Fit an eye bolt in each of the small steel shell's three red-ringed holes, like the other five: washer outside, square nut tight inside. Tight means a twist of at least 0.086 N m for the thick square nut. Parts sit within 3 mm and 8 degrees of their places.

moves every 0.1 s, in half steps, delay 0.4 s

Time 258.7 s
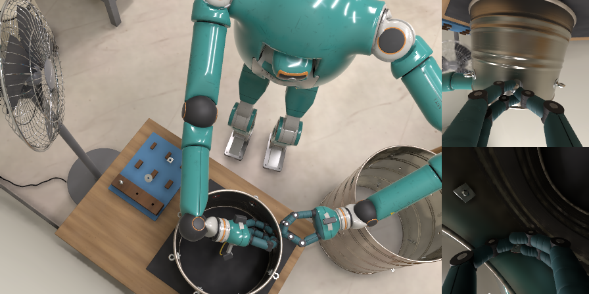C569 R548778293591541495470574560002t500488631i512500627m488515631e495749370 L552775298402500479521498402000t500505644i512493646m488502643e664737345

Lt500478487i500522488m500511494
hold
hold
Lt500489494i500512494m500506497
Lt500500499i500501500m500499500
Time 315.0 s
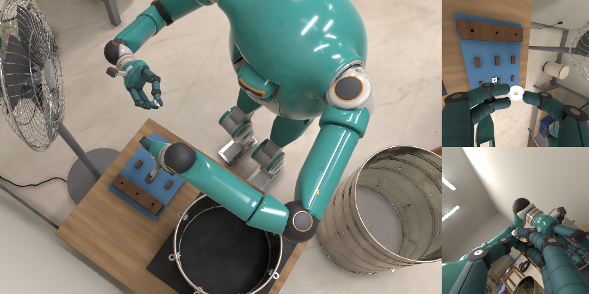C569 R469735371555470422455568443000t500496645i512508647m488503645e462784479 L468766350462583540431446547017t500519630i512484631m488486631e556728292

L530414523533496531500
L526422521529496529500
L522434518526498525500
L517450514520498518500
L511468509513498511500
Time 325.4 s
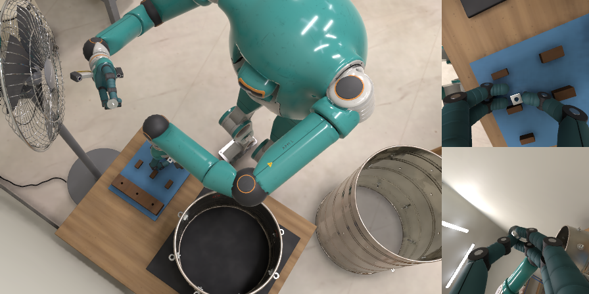C569 R445724365536459416488587452000t500496645i512508647m488503645e454779475 L474810357511599494416506447016t500517628i512484631m488483630e527740317

Li500505500
Li500505500
Lt500499500i500500499m500501500
Lt500497500i500500498m500502500
hold
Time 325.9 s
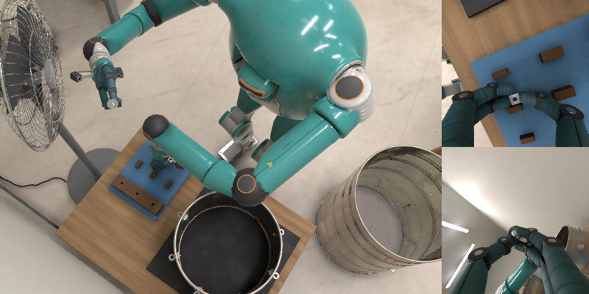C569 R445724365536459416488587452000t500496645i512508647m488503645e454779475 L474810357511599494416506447009t500515629i512491631m488486630e527740317

Lm500503500
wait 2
L502502498
L502496498
L502490498
L500484500t500497499i500501500m500504499
L500482502
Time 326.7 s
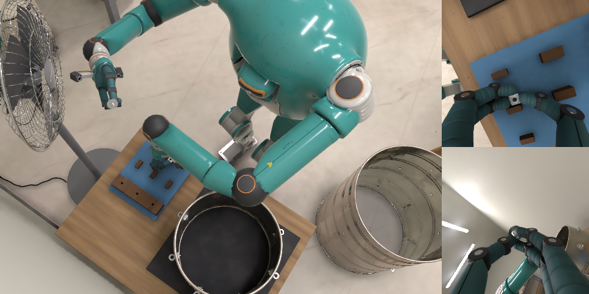C569 R445724365536459416488587452000t500496645i512508647m488503645e454779474 L474811357511599494416506447007t500514628i512494629m488486629e527740317

L500482502
L500482500500506500500
L498482500500512500500
L496490504500524500500
L495496506500534500500
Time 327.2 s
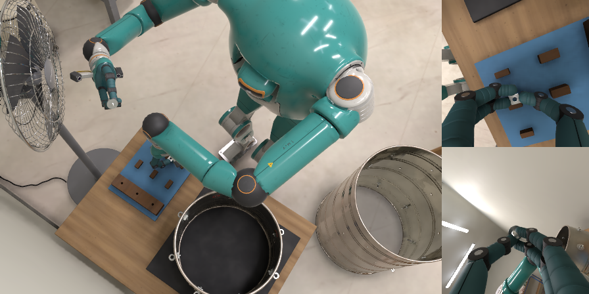C569 R445724365536459416488587452000t500496645i512508647m488503645e454779475 L474807357511599494416506447006t500514629i512494629m488486631e527738316

L495500506502544500500
L496502504502548500500
L496502504500550500500
L495500506500550502500
L493500505502552502500
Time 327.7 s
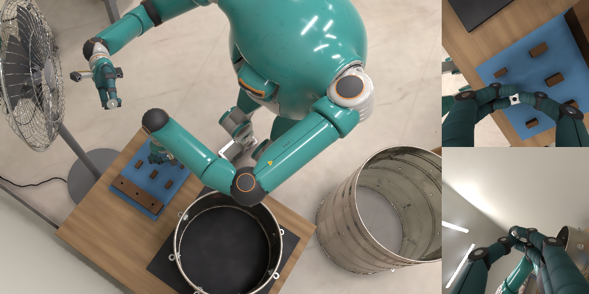C569 R445724365536459416488587452000t500496645i512508647m488503645e454779474 L473804358510599492406506465006t500514629i512495629m488486631e526736316

L496502504502550500500
L495502506500550500500
L495500506500550502500
L496500504502550502500
L494500503502550500500
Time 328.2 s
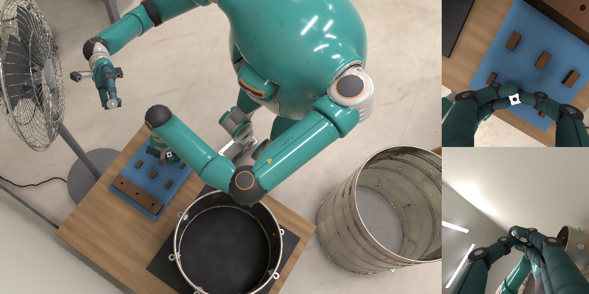C569 R445724365536459416488587452000t500496645i512508647m488503645e454779475 L472805359504599490401505512006t500514629i512495629m488486631e525734316

L494500503500550500500
L496502504502550502500
L496502504502544502500
L498502504500538500500
L498500504500530500500
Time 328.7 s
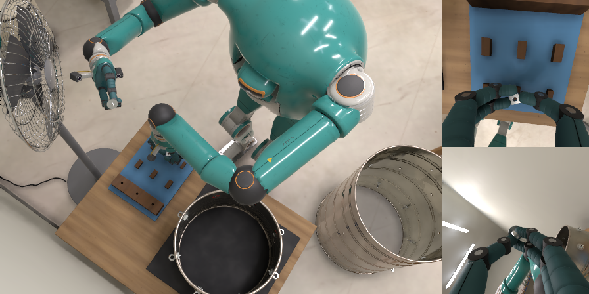C569 R445724365536459416488587452000t500496645i512508647m488503645e454779475 L470805360498599490417504556006t500514629i512495629m488486631e525732316

L498500502500520500500
L498500500500510500500
hold
hold
hold
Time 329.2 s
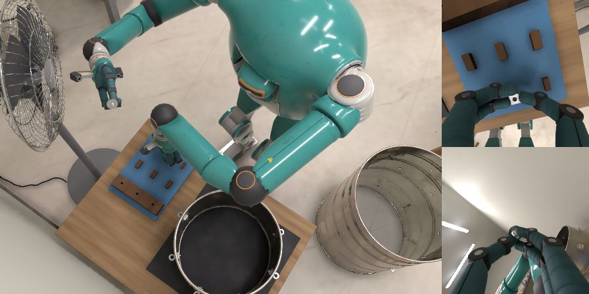C569 R445724365536459416488587452000t500496645i512508647m488503645e454779475 L469805361494599492443503582006t500514629i512495629m488486631e525730315

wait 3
L502510500500496498500
L504520500498494496500
L504522500
L500516500
hold
hold
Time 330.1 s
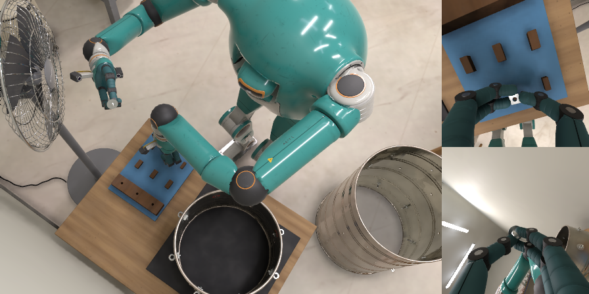C569 R445724365536459416488587452000t500496645i512508647m488503645e454779475 L469806361494599492443503582006t500514629i512495629m488486631e525731315

hold
Lt500499500m500502499
Lt500500501m500501500
Lt500502500i500498500m500498500
Lt500503500i500497500m500497500
Lt500505500i500495500m500496500
Lt500506500i500490501m500494500
Lt500504500i500490501m500497500
Lm500499500
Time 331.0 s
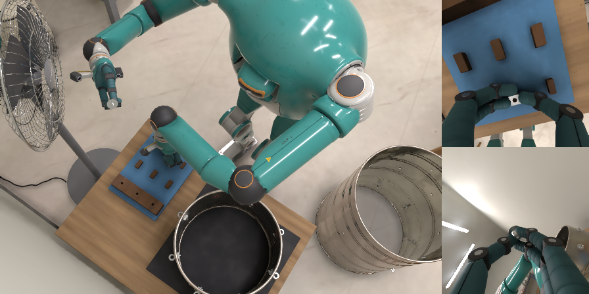C569 R445724365536459416488587452000t500496645i512508647m488503645e454779475 L470809361496600491442505582006t500513629i512494629m488486630e525733316

Lt500500501i500496501
Lt500500501
hold
hold
hold
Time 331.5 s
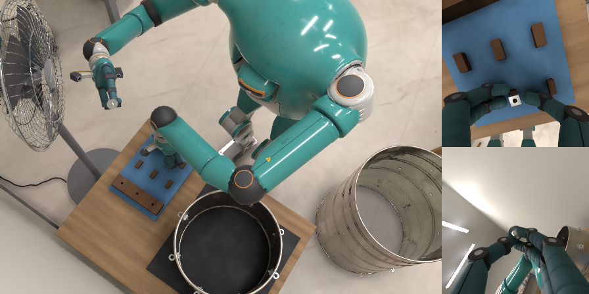C569 R445724365536459416488587452000t500496645i512508647m488503645e454779475 L470809361496600491442505582020t500520629i512483630m488481630e525733316

hold
L500498500495500506500
L502496500487500513500
L502496500478500520500e491482505
L500498500474500524500
L500498500474500524500
L502498502476500524500
L502498500473500526500
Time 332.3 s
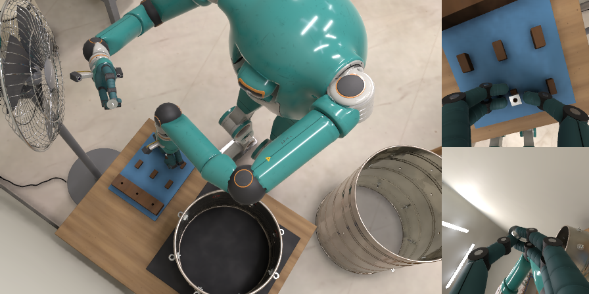C569 R445724365536459416488587452000t500496645i512508647m488503645e454779475 L470809361487598482442507581021t500520630i512482630m488481630e524731317

L502500502473500526500
L500498502476502524500
L500498502478502520500
L502498500485500515500
L502500500491500509500
